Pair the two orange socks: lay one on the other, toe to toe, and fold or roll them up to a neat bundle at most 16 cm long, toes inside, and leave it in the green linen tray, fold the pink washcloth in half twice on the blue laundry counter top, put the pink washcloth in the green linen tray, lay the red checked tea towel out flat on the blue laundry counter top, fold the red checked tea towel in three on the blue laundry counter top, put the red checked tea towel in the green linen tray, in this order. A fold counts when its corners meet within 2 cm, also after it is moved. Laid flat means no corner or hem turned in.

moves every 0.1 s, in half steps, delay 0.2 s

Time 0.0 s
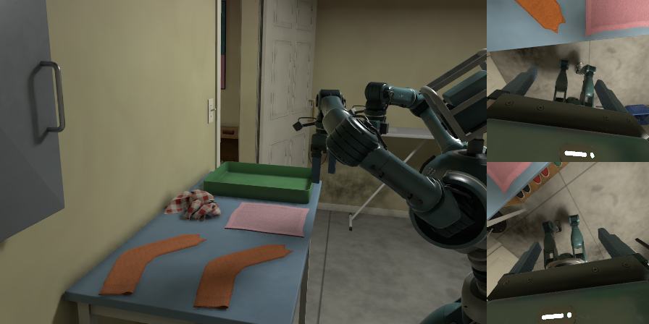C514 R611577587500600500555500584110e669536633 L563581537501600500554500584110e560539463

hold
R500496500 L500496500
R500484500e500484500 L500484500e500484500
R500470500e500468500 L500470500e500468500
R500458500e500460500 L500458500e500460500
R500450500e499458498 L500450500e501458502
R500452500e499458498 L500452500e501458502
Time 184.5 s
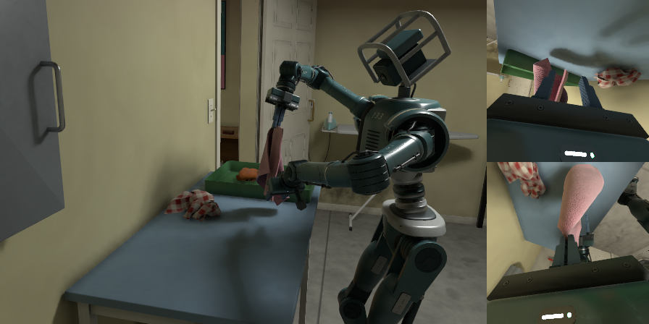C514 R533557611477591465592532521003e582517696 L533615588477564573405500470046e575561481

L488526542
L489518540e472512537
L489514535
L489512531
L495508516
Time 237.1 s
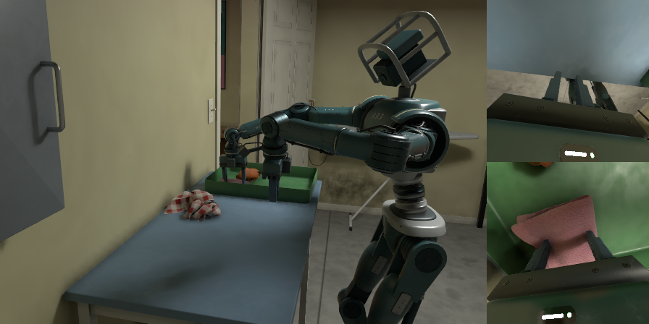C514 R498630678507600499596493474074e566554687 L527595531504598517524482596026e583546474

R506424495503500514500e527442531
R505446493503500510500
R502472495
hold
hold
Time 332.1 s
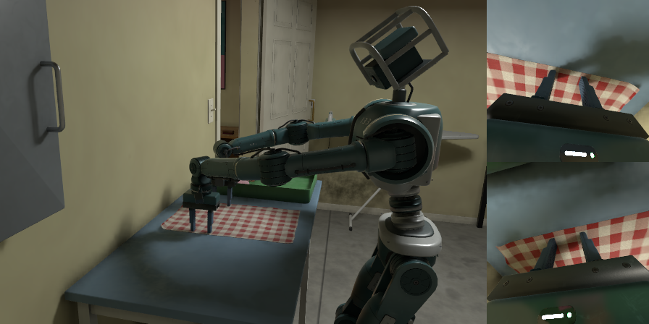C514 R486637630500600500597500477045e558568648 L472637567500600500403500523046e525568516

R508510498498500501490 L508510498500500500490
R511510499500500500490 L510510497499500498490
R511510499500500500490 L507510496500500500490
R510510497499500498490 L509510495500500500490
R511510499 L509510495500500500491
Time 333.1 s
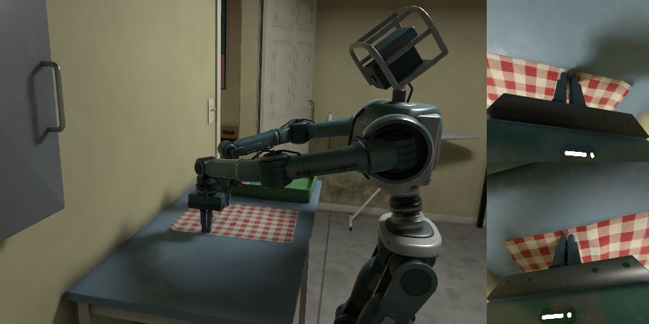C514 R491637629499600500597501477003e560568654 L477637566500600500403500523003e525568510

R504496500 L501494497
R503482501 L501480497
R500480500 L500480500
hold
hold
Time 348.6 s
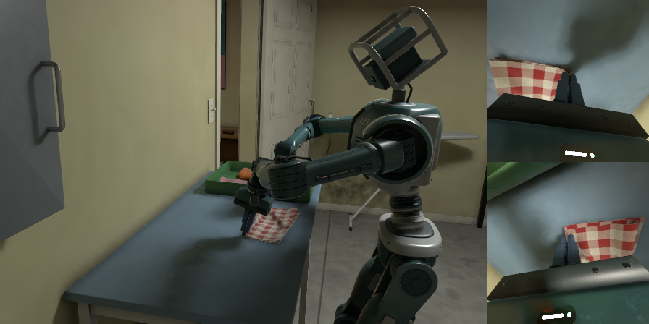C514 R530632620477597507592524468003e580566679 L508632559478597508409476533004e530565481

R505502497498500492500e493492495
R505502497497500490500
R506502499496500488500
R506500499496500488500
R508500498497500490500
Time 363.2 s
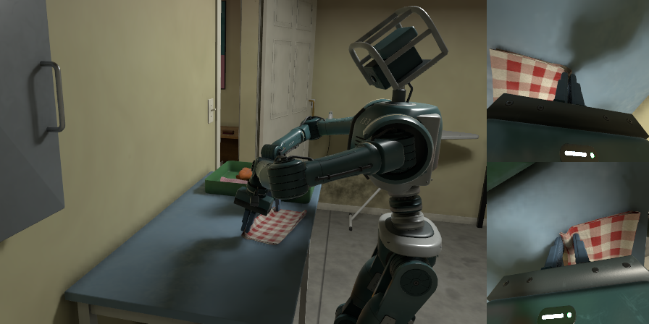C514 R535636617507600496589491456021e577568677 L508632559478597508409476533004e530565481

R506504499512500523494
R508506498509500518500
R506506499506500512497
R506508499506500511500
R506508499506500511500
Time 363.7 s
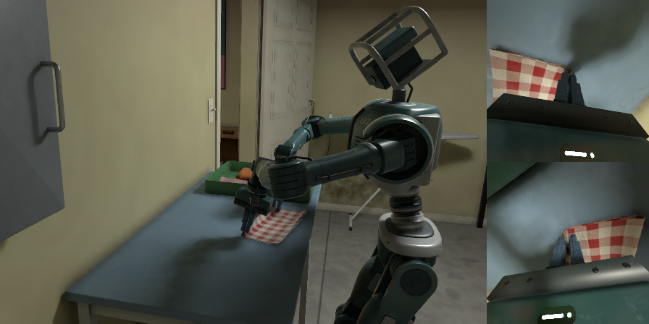C514 R537636616488599505589513456010e578567678 L508632559478597508409476533004e530565481

R508510498505500509500
R508510498504500507500
hold
R506508499501500502500
R504494500
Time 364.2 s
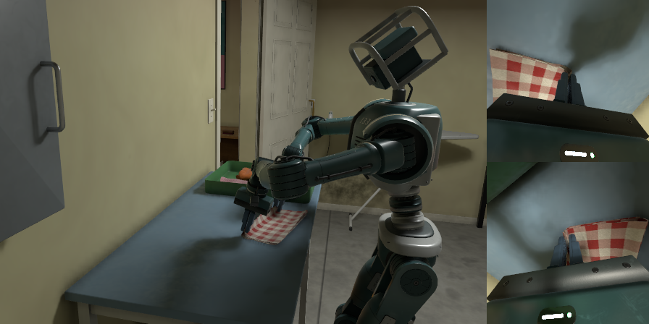C514 R537635616479597510587523457008e579568678 L508632559478597508409476533004e530565481

R503480501
R500482500e497486499
R500492500e496490497
hold
hold
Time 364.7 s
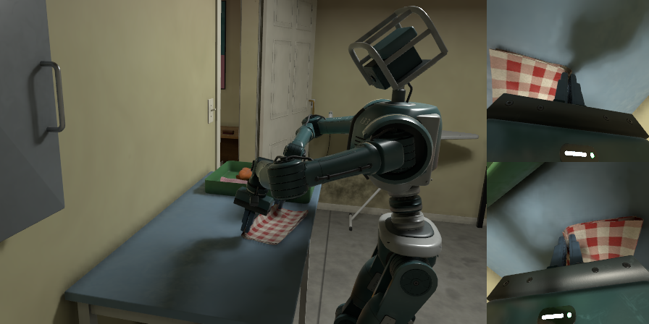C514 R538632616478597510587524457008e579566678 L508632559478597508409476533004e530565481

hold
R504480500500498496500 L512482496499500498500
R506458499498494492500 L522460491496500493500
R509438500494492489500 L532436488496500488500
R512424501494492488500 L539422489495500487500
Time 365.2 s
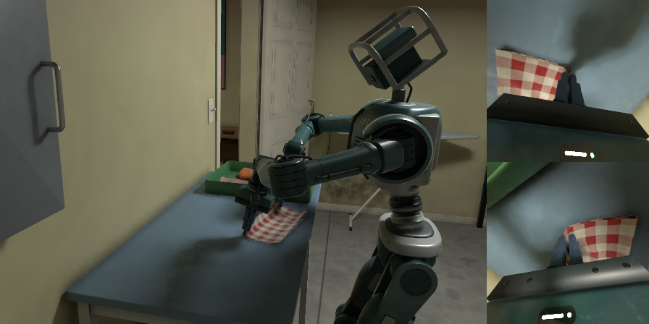C514 R539629616481598510588522458008e578565678 L510630558479597508408478533004e530564481

R511412499495490487500 L537412490495498487500
R508408498495490487500 L533408490495496487500
R504406500496490488500 L528406490495494487500
R501406502497490490500 L523404492496494488500e501448502
R501406502497490490500e496454493 L520406494496494488500
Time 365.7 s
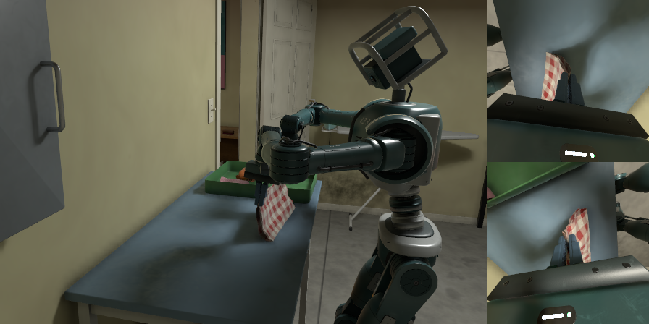C514 R541606615492600503593509465008e580554681 L519606555491599504406490532004e530555478

R501412502497492490500e498452492 L520412494497494490500
R500430500498494492500 L516430496498494492500
R502452499499494494500 L512452496497496495500
R500474500 L505474497
hold
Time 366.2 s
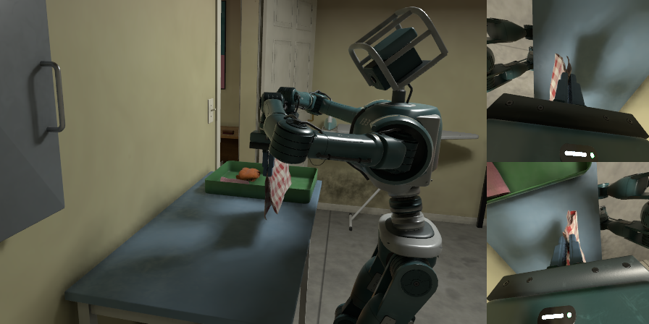C514 R542583616500600500596500473008e579543679 L524583554499600501404499527004e530543479

hold
hold
hold
hold
L498500501
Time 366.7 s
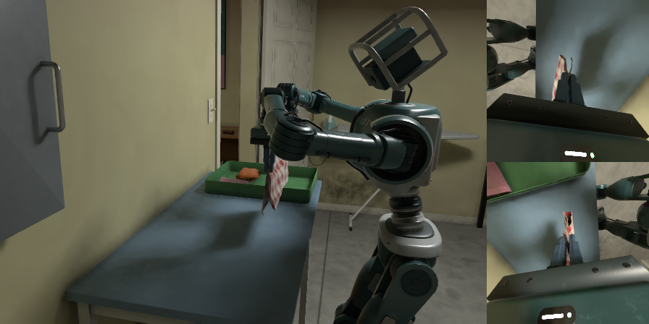C514 R542581616500600500596500474008e579541679 L525582553500600500404500526004e531541480

hold
hold
hold
hold
hold
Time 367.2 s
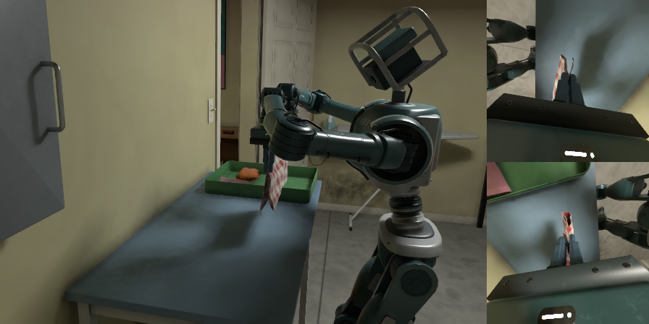C514 R542581616500600500596500473008e579541679 L524582553500600500404500526004e530541480

B500497500
B499493500
L501500502 B498488500
B498483500
B498479500
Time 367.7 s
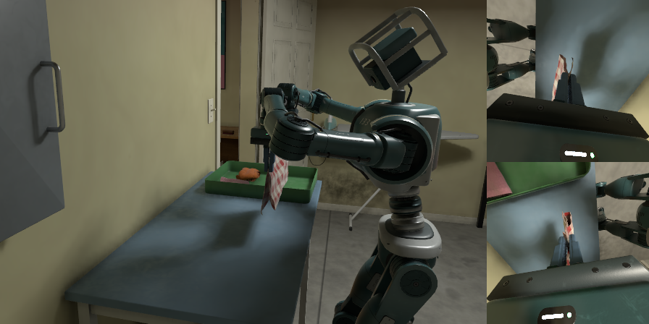C514 R542581617500600500596500473008e580541680 L525582555500600500404500526004e531541481

B497476500
B496473500
R502500499 B496470500
B496468500
B496466500
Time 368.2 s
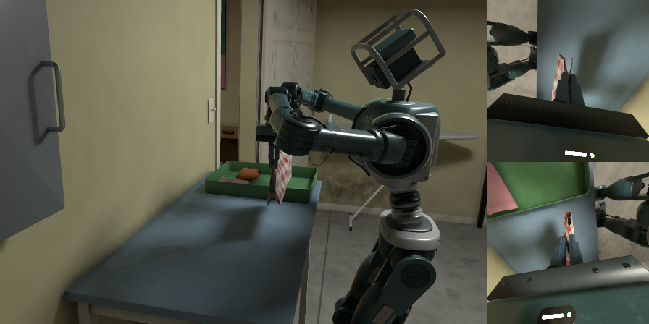C514 R547581630500600500596500473008e584541691 L530582567500600500404500526004e535541492

B495465500
B495463500
B495463500
B495463500
B495465500
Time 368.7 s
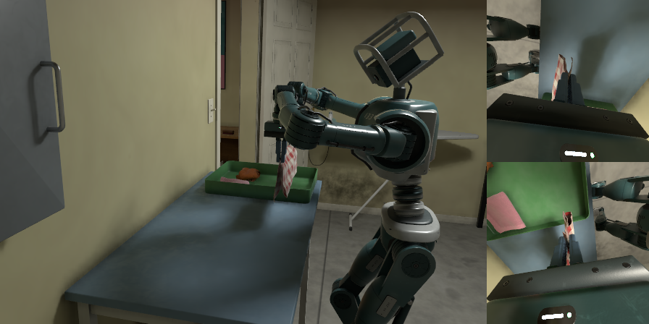C514 R554581648500600500596500473008e591541709 L537582586500600500404500526004e542541510

B496466500
B496468500
B496470500
B496473499
B497477499
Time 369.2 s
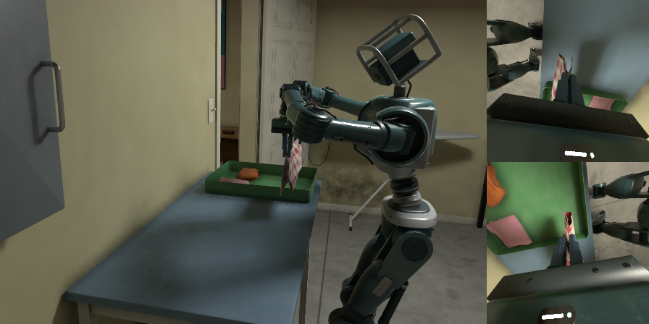C514 R561581666500600500596500473008e598541728 L544582604500600500404500526004e550541529

B498481500
B498484501
B498488500
B499493500
hold
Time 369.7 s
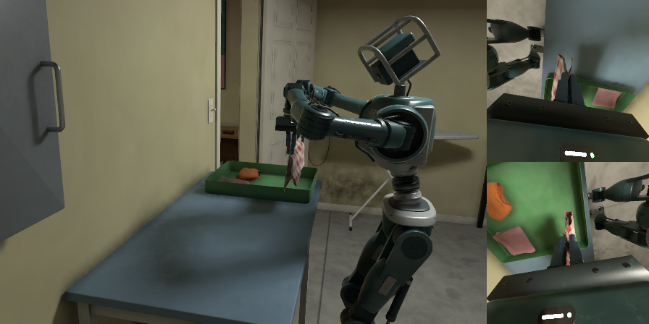C514 R566581677500600500596500473008e603541739 L548582615500600500404500526004e554541540

hold
hold
hold
hold
hold
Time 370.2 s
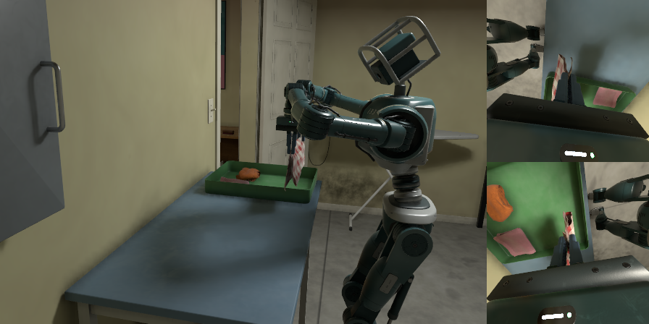C514 R566581677500600500596500473008e603541741 L549582615500600500404500526004e555541542

hold
R486502521 L486502521
R471504544 L471502544
R456506568 L458506567
R446506582 L448506581
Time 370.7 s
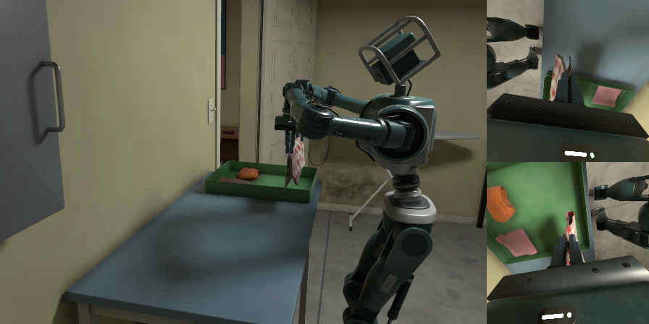C514 R564582680500600500596500473008e604542741 L547582618500600500404500526004e554541544

R442506587 L444506588
R441506590501498502500 L443506590
R439506591 L442506591
R441508590 L443508589
R445516585501500502500 L447518584
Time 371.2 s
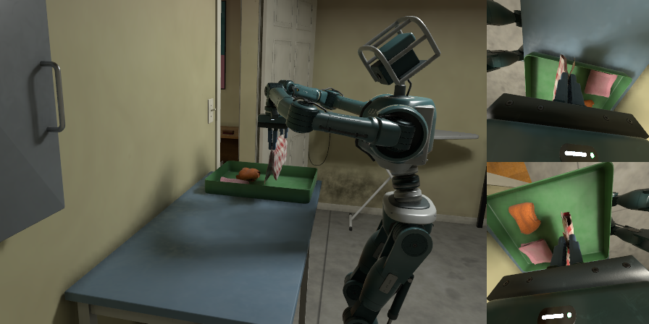C514 R549583704500600500597499474008e608545745 L532583641500600500404500526004e549541567

R451530575502500504500 L451532575
R467550549504500507500 L466550552501500506500
R483566524504500507500 L484566526503500510500
R498570505502500508500 L499572507505500509500
R512568496503500510500e528522519 L510568497505498509500
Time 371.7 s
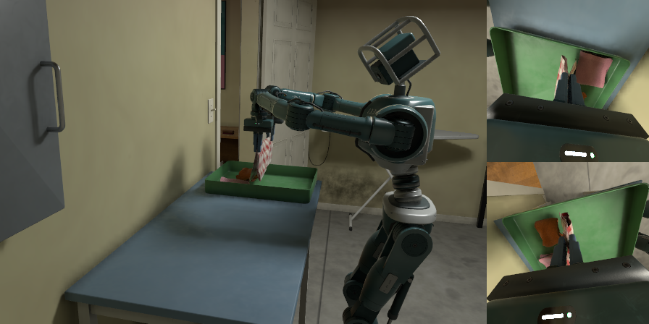C514 R537593723498600501596502474008e608548746 L520593660498600500404498526004e551544591

R531562491504500512500 L528562492504500512500
R547554487502500512500 L544554489502500512500
R554550483501500511500 L553548486504500512500
R557546484503500510500 L555546485504500512500
R555546485504500512500 L553546486503500510500
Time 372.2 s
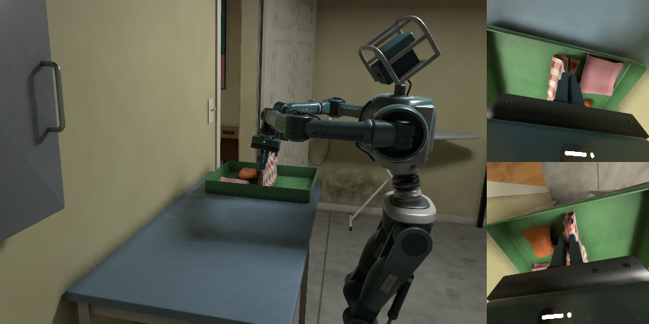C514 R544610721488599503596513474008e617555751 L527610659488599503404487526004e549552584

R552546487501498511500 L552546487503500510500
R547546487500498509500 L547546487503500510500
R544544486503500510500 L544546489503500510500
R541544488503500510500 L539544489502500508500
R537542490502500508500 L537542490502500508500
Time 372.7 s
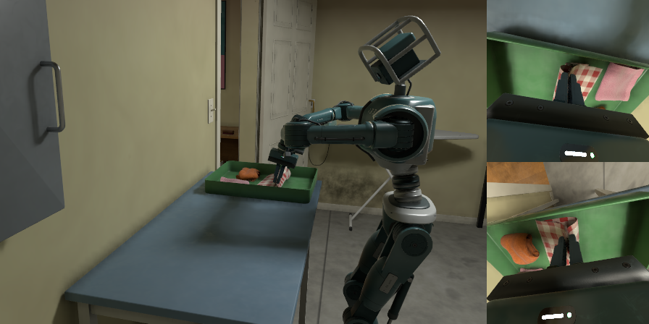C514 R558623717478597506594523475008e630560757 L542623655477597506406477525004e548557578

R534540491501500506500 L534540491502500508500
R530534493501500506500 L530534493502500508500
R518520495 L518520495
R505506497501500502500
hold
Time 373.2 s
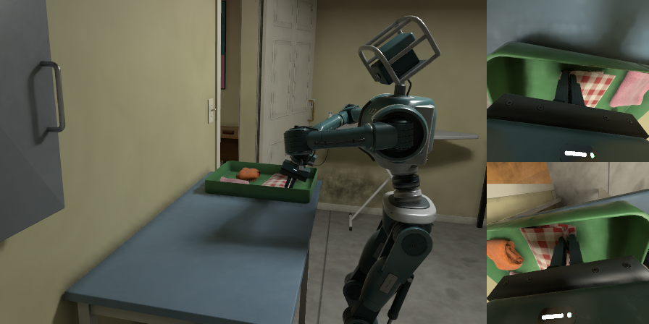C514 R568633715471595508592530475007e639563758 L551633652470595508408469525004e548563577

R500500500
L500500500
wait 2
R506488499501500502500 L506488499501500502500
R515470494503500505500 L515470494501500506500
R523456492502500508500 L523456492502500508500e496470497
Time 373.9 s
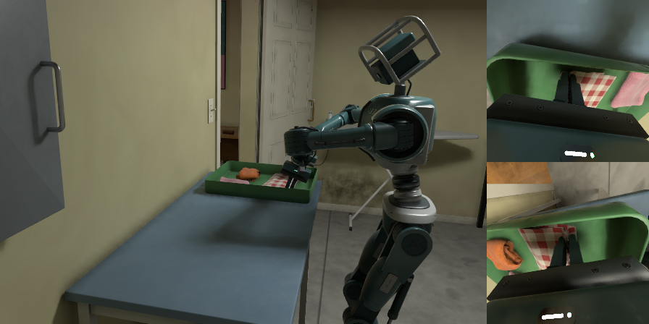C514 R568633714470595508592531475007e639564758 L551634652470595508408469525004e549563577

R523452492501500506500 L523450492502500508500
R515448494501500506500 L515446494501500506500
R505444497502500508500 L505444497501500506500
R494442501503500505500e504476503 L496442500501500506500
R484440504503500505500 L486440503503500505500
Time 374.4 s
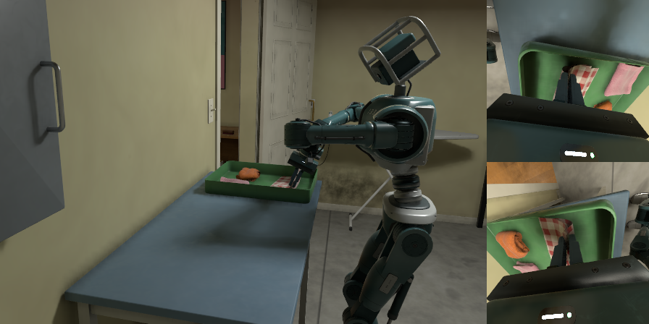C514 R573622713464593509590537476007e645560760 L556622651464593509410463524004e548556577

R472442508501500506500 L472442508502500504500
R463448510500500504500 L463448510500500504500
R449458515502500504500 L451456514500500504500
R440468515502500504500 L440466515502500504500
R434476516502500504500 L434476516502500504500
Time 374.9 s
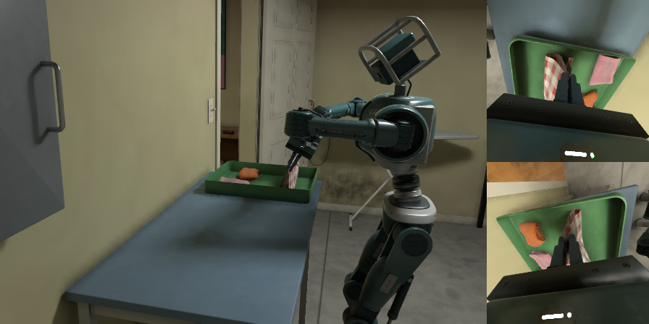C514 R567606714459591511588542476007e644556760 L551606652460591511412458524004e548547576

R433478519503500505500 L432480517500500504500
R431480520 L433480519500500504500
R433480519500500504500 L433480519502500504500
R439482516500500504500 L439482516502500504500
R448484513 L450486512502500504500
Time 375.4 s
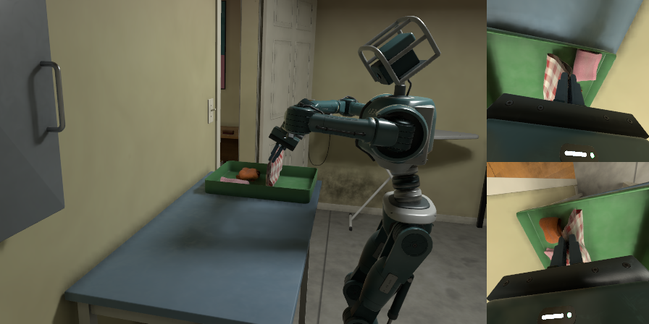C514 R550599719457589512586545477007e633555758 L533599657457589511414455524004e548545576

R468490508502500504500 L469490509
R488496504 L488496504
hold
hold
hold
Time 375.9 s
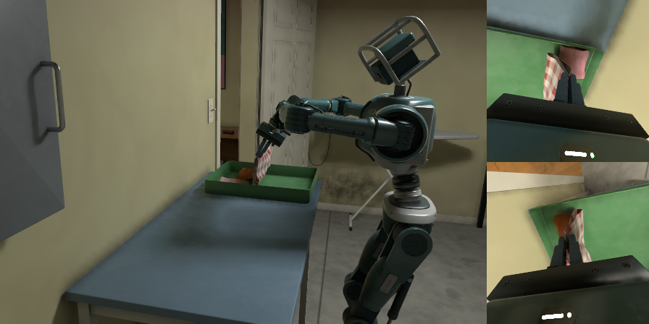C514 R538595722455588512585547477007e626554755 L522596660455588512415453523004e549544578

hold
hold
L500500500
hold
hold
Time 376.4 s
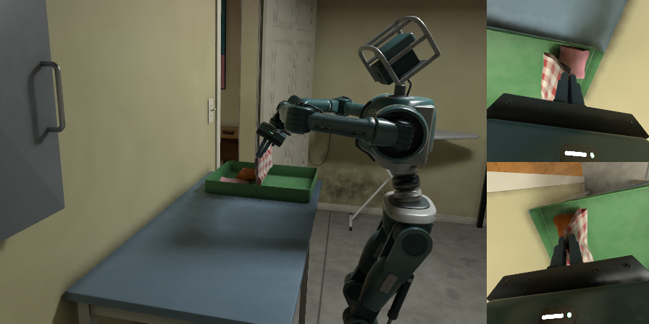C514 R538595722454588512585547477007e626554755 L522596660455588512415453523004e549544578

hold
hold
hold
hold
hold
